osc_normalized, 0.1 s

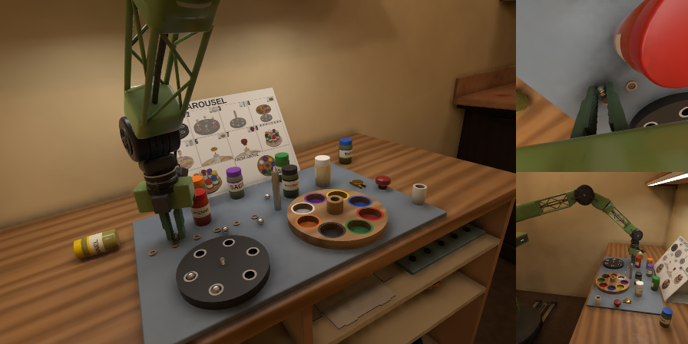R 1070 248 13, 0 1 -100, -39 -92 -1, 16. Base. Camera 512 274 372, 84 -37 -39, -44 -89 -11

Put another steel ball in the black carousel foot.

[0.000, 0.000, 0.000, 0.000, 0.000, 0.000, 0.77, 0.000, 0.000, 0.000]
